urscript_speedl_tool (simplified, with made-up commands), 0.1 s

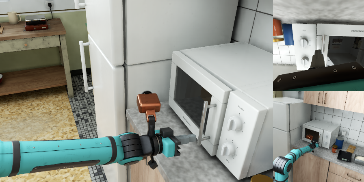R 186 544 641, 94 9 33, -34 26 90, 0. Camera 607, 0 49 87, 100 0 0

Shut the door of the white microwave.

speedl(in_tool([-0.009, 0.011, 0.085, 0.00, 0.00, 0.00]), a=5)
rq_move(255)
